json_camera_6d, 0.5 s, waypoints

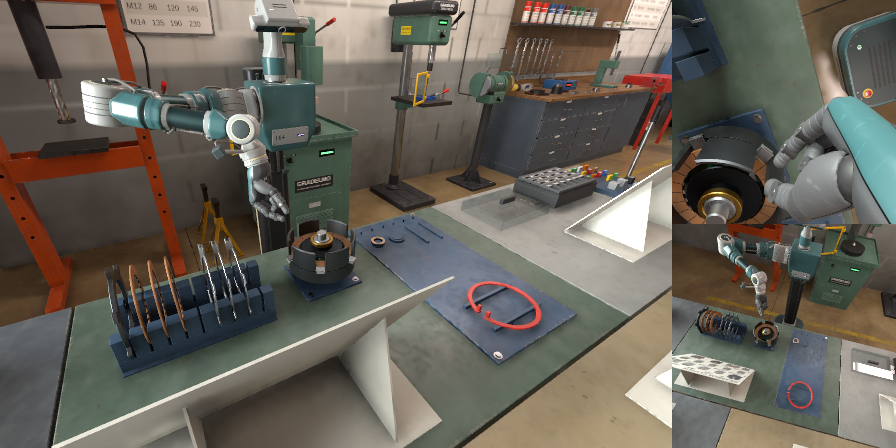R -134 -27 823, 74 66 -9, -49 63 60, 4, tips 15 33 124, 16 60 126, 7 43 74, -10 40 66, -22 40 60. Base. Camera 524, 2 -87 -49
{"arm": {"position": [-0.134, -0.027, 0.823], "rotation": [-0.453, 0.406, -0.794, -0.491, 0.630, 0.602], "gripper": 0.004, "thumb": [0.015, 0.033, 0.124], "index": [0.016, 0.060, 0.126], "middle": [0.007, 0.043, 0.074], "ring": [-0.010, 0.040, 0.066], "little": [-0.022, 0.040, 0.060]}, "base": [0.000, 0.000, 0.000]}

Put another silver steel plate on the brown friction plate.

{"arm": {"position": [-0.153, -0.056, 0.766], "rotation": [-0.187, 0.368, -0.911, -0.759, 0.535, 0.371], "gripper": 0.004, "thumb": [0.015, 0.033, 0.124], "index": [0.016, 0.061, 0.126], "middle": [0.007, 0.043, 0.074], "ring": [-0.010, 0.040, 0.065], "little": [-0.021, 0.040, 0.059]}, "base": [0.000, 0.000, 0.000]}
